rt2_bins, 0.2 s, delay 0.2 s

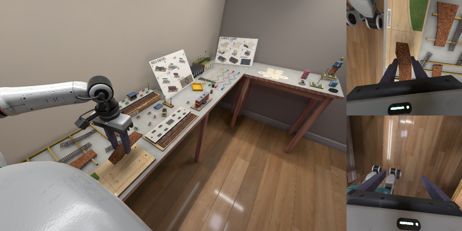R 344 -274 377, 0 0 -100, 0 -100 0, 128. L 298 429 104, 0 0 -100, -27 96 0, 48. Base. Head 37 39. Camera 137 52 554, 62 47 -63, 60 -80 0

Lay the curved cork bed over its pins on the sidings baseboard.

0 128 128 128 128 128 128 0 128 128 128 128 128 128 170 116 128 128 128 128
